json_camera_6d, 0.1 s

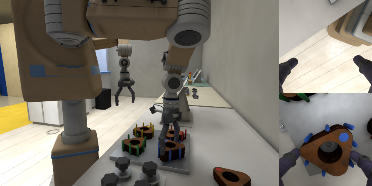R 114 194 593, 0 99 16, 61 -13 78, 88, tips 0 -53 146, 0 51 147. L -86 55 962, 1 99 17, -75 11 -66, 102, tips 0 60 146, 0 -59 147. Base. Camera 352, 0 -99 -17
{"right": {"position": [0.114, 0.194, 0.593], "rotation": [-0.793, -0.101, 0.601, 0.609, -0.130, 0.782], "gripper": 0.088, "thumb": [0.000, -0.053, 0.146], "index": [0.000, 0.051, 0.147]}, "left": {"position": [-0.086, 0.055, 0.962], "rotation": [0.666, 0.121, -0.736, -0.746, 0.114, -0.656], "gripper": 0.102, "thumb": [0.000, 0.060, 0.146], "index": [0.000, -0.059, 0.147]}, "base": [0.000, 0.000, 0.000]}

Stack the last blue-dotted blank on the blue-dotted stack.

{"right": {"position": [0.113, 0.193, 0.593], "rotation": [-0.793, -0.101, 0.600, 0.609, -0.133, 0.782], "gripper": 0.094, "thumb": [0.000, -0.057, 0.146], "index": [0.000, 0.055, 0.147]}, "left": {"position": [-0.086, 0.056, 0.962], "rotation": [0.665, 0.121, -0.737, -0.746, 0.114, -0.656], "gripper": 0.102, "thumb": [0.000, 0.060, 0.146], "index": [0.000, -0.060, 0.147]}, "base": [0.000, 0.000, 0.000]}
